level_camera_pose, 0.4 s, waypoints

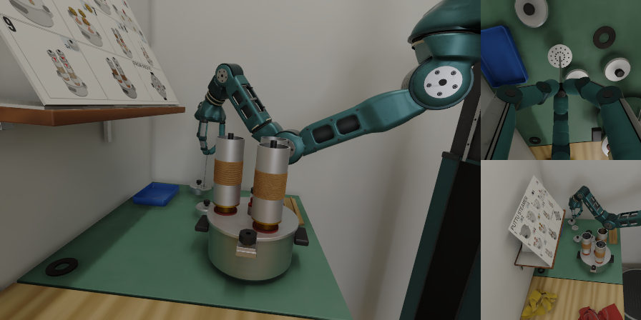R -96 155 786, -4 100 -2, 69 1 -72, 6, tips 0 -11 152, 10 6 153, -10 6 153. Base. Camera 341, 2 22 97, 100 -7 0
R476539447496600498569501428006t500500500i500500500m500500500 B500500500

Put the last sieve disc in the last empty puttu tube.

R476532446493600496573502432000t500511495i483491490m517491490
